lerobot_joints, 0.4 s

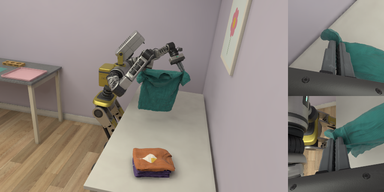R joints 106 67 -53 94 -27 113 -28, 280 -257 1215, -23 68 -70, 97 16 -16, 2. L joints 116 -6 -73 48 -95 75 -2, 566 -136 1212, 56 -44 -70, -78 -55 -29, 4. Torso joints 334. Base. Camera 530 -1844 1735, -13 90 -41, 98 18 8
{"right_j1.pos": 106.5, "right_j2.pos": 67.1, "right_j3.pos": -53.4, "right_j4.pos": 94.4, "right_j5.pos": -26.9, "right_j6.pos": 113.1, "right_j7.pos": -28.5, "right_grip.pos": 2, "left_j1.pos": 116.3, "left_j2.pos": -6.3, "left_j3.pos": -72.9, "left_j4.pos": 48.5, "left_j5.pos": -95.4, "left_j6.pos": 74.7, "left_j7.pos": -1.9, "left_grip.pos": 4, "t1.pos": 333.7, "forward.pos": 0.0, "left.pos": 0.0, "turn_left.pos": 0.0}

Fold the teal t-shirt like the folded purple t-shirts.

{"right_j1.pos": 119.9, "right_j2.pos": 70.0, "right_j3.pos": -70.1, "right_j4.pos": 89.3, "right_j5.pos": -21.0, "right_j6.pos": 115.3, "right_j7.pos": -29.4, "right_grip.pos": 0, "left_j1.pos": 117.6, "left_j2.pos": -15.5, "left_j3.pos": -71.4, "left_j4.pos": 36.2, "left_j5.pos": -95.8, "left_j6.pos": 68.2, "left_j7.pos": -9.9, "left_grip.pos": 5, "t1.pos": 334.5, "forward.pos": -0.1, "left.pos": 0.0, "turn_left.pos": 0.0}
